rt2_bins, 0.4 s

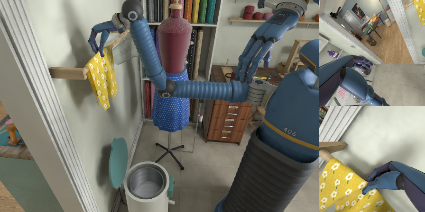R 747 -672 1472, 22 -22 -95, 66 -68 31, 5, tips 15 29 145, 23 47 141, 5 50 142, -10 53 137. L 529 -81 1536, 0 0 -100, -100 0 0, 116, tips 15 27 139, 23 -111 142, 6 -111 142, -11 -111 137. Camera 1048 139 1755, -51 -64 -57, -79 62 0

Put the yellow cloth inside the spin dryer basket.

0 127 127 131 128 128 128 255 128 130 128 128 127 129 128 126 129 128 128 129 128 127 128 128 128 128 0 128 128 128 128 128 128 128 128 128 128 128 128
